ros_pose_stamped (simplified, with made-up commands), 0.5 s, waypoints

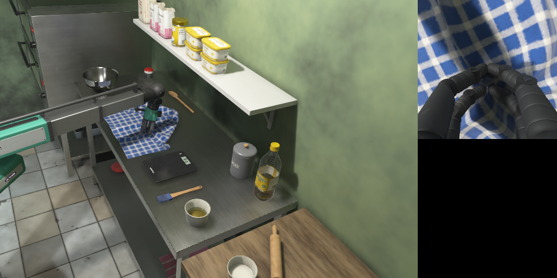R 455 731 21, -22 -10 -97, -42 91 0, 0, tips 18 -5 148, 18 7 148, -18 9 147, -18 -10 147. Camera 1059 -688 1039, -15 81 -56, 97 24 9
pose: {position: {x: 0.4550, y: 0.7309, z: 0.0214}, orientation: {x: 0.215, y: -0.969, z: 0.024, w: 0.120}}
gripper: {position: 0.0000}
thumb: {thumb_x: 0.0182, thumb_y: -0.0053, thumb_z: 0.1477}
index: {index_x: 0.0184, index_y: 0.0068, index_z: 0.1483}
middle: {middle_x: -0.0184, middle_y: 0.0092, middle_z: 0.1470}
ring: {ring_x: -0.0184, ring_y: -0.0096, ring_z: 0.1471}

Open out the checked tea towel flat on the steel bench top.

pose: {position: {x: 0.4551, y: 0.7316, z: 0.0433}, orientation: {x: 0.215, y: -0.969, z: 0.024, w: 0.120}}
thumb: {thumb_x: 0.0182, thumb_y: -0.0018, thumb_z: 0.1455}
index: {index_x: 0.0184, index_y: 0.0011, index_z: 0.1449}
middle: {middle_x: -0.0184, middle_y: 0.0022, middle_z: 0.1454}
ring: {ring_x: -0.0184, ring_y: -0.0026, ring_z: 0.1455}
